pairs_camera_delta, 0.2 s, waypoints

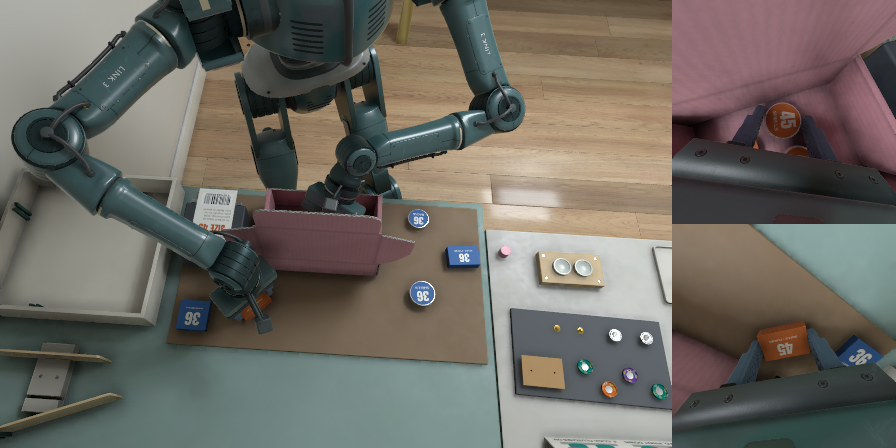R -161 150 917, -3 41 91, -74 61 -30, 62. L -40 47 959, -36 82 45, -83 -50 24, 54. Base. Camera 926, 2 -43 -90

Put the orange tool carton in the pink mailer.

R: position x=+0 y=+0 z=+0 rotation rx=-0.1 ry=+0.0 rz=+0.0 grip=-2 | L: position x=+0 y=+0 z=+0 rotation rx=+0.1 ry=+0.0 rz=+0.0 grip=+9 | base forward=+0 left=+0 turn_left=+0.0
